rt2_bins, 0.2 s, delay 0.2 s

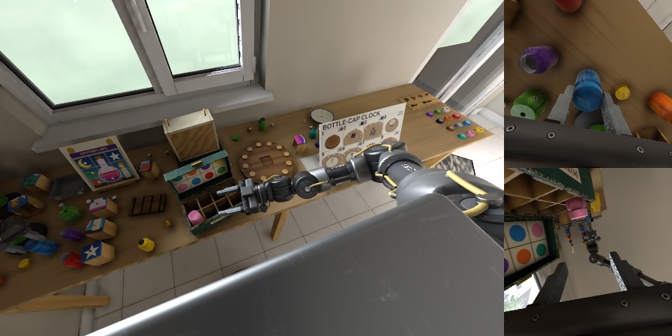R 398 -21 165, 17 97 -15, -99 17 0, 64. L 517 625 81, 0 0 -100, -45 89 0, 41. Base. Head -20 54. Camera 116 -28 733, 55 -20 -81, -34 -94 0

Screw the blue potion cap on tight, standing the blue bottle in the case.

0 128 128 128 128 128 128 106 128 128 128 128 126 54 183 128 128 128 128 128
